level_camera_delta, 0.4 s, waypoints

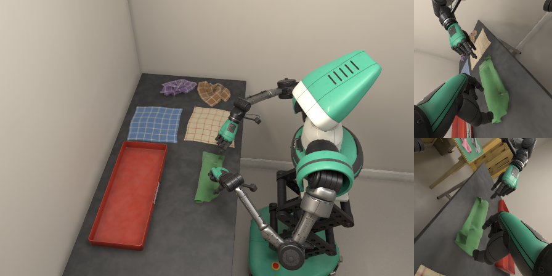R 70 1289 1131, -41 91 4, -22 -5 -97, 35, tips 15 12 124, 15 82 125, 6 43 74, -10 40 66, -21 39 60. L 34 1287 906, -41 91 5, -3 4 -100, 36, tips 15 -12 124, 15 -82 125, 6 -44 74, -10 -40 66, -21 -39 59. Base. Camera 2229, 0 74 68, 100 0 0

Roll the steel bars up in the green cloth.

R476499487474543478502t500498500i500502500m500500499r500500500l500500500 L481500515520457472502t500502500i500498500m500500500r500500500l501500500 B500500500
